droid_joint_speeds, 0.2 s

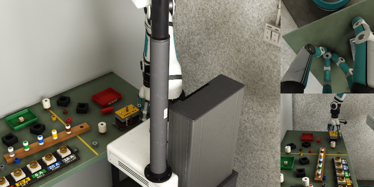R joints 36 31 126 0 23 -45, 391 -239 14, 0 0 -100, 99 16 0, 16, tips 0 -15 146, 89 -29 145, 10 13 146, -10 13 146, -88 -29 145. Torso joints 724. Base. Camera -748 928 1250, 59 -57 -57, -70 -71 -1

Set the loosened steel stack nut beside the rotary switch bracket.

[0.00, 0.00, 0.01, 0.00, -0.01, 0.00, 0.99, 0.000, -0.024, 0.017, 0.000, 0.000, 0.000, 0.013, 0.021, 0.012, -0.008, 0.019, 0.011, 0.000, 0.000, 0.000, 0.000, 0.000, 0.000, 0.00]
